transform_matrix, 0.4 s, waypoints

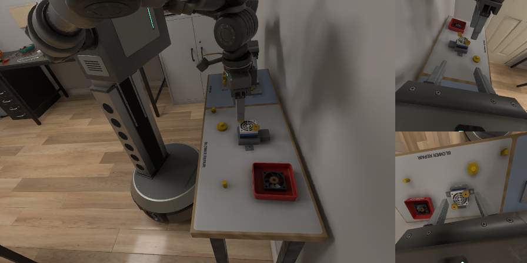R 544 -159 111, 0 0 -100, -44 90 0, 63. L 508 15 115, 29 -80 -53, -94 -35 0, 64. Base. Camera 693 -612 461, -41 63 -66, 89 43 -15
right matrix: -0.900 -0.437 0.001 0.544 -0.437 0.900 -0.002 -0.159 -0.001 -0.002 -1.000 0.111; gripper: 0.063
left matrix: 0.186 -0.937 0.295 0.508 -0.496 -0.348 -0.795 0.015 0.848 0.002 -0.530 0.115; gripper: 0.064
base: 0.000 0.000 0.000

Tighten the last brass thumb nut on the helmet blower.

right matrix: -0.738 -0.675 0.004 0.531 -0.675 0.738 -0.001 -0.237 -0.003 -0.003 -1.000 0.161; gripper: 0.083
left matrix: 0.189 -0.935 0.300 0.508 -0.494 -0.355 -0.794 0.014 0.849 0.002 -0.529 0.116
